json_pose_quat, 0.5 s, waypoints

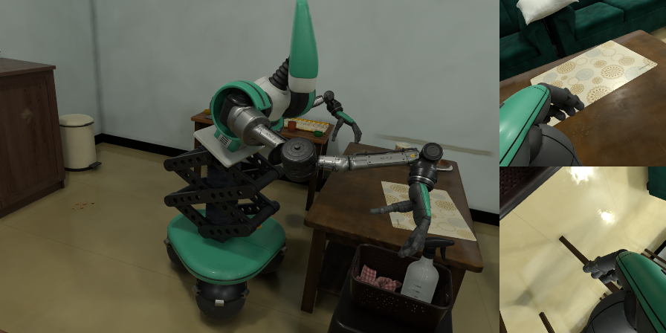R 687 -365 712, -59 -65 -48, 77 -27 -58, 96, tips 15 -12 123, 21 106 124, 4 106 125, -12 107 122, -28 104 102. L 336 444 666, 13 -39 -91, -99 -11 -10, 88, tips 15 5 125, 21 -98 125, 4 -99 125, -12 -99 122, -28 -99 105. Base. Camera 767 -1242 1183, -44 81 -38, 86 50 8
{"right": {"position": [0.687, -0.365, 0.712], "rotation": [0.027, 0.613, 0.604, -0.508], "gripper": 0.096, "thumb": [0.015, -0.012, 0.123], "index": [0.021, 0.106, 0.124], "middle": [0.004, 0.106, 0.125], "ring": [-0.012, 0.107, 0.122], "little": [-0.028, 0.104, 0.102]}, "left": {"position": [0.336, 0.444, 0.666], "rotation": [0.100, 0.723, -0.658, 0.183], "gripper": 0.088, "thumb": [0.015, 0.005, 0.125], "index": [0.021, -0.098, 0.125], "middle": [0.004, -0.099, 0.125], "ring": [-0.012, -0.099, 0.122], "little": [-0.028, -0.099, 0.105]}, "base": [0.000, 0.000, 0.000]}

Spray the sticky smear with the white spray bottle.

{"right": {"position": [0.687, -0.364, 0.713], "ring": [-0.013, 0.107, 0.122]}, "left": {"position": [0.336, 0.445, 0.666], "rotation": [0.100, 0.723, -0.658, 0.184], "little": [-0.028, -0.099, 0.106]}, "base": [-0.002, -0.110, -0.134]}
